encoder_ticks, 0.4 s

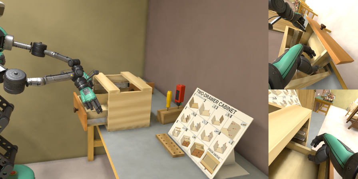R joints 57 42 -59 78 20 -87 124, 627 -366 115, 42 2 -91, 7 -100 1, 34, tips 15 22 124, 24 72 125, 6 72 125, -10 40 66, -21 39 59. L joints 78 11 -88 63 81 -39 -44, 609 -91 118, 43 4 -90, -8 100 0, 34, tips 15 -22 124, 23 -71 126, 6 -71 126, -10 -40 66, -22 -38 59. Torso joints 320. Base. Camera 401 -1663 646, 30 91 -30, 95 -30 5
2700,2531,1382,2939,2273,1056,3462,34,15,22,124,24,72,125,6,72,125,-10,40,66,-21,39,59,2938,2170,1050,2759,2967,1602,1550,34,15,-22,124,23,-71,126,6,-71,126,-10,-40,66,-22,-38,59,320,0,0,2048

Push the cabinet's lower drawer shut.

2788,2594,1397,3004,2382,1038,3256,34,15,22,124,24,72,125,6,71,125,-10,40,66,-21,39,60,3000,2263,994,3046,2695,1593,1865,34,15,-22,124,23,-70,126,6,-71,126,-10,-40,65,-21,-39,59,319,0,0,2048
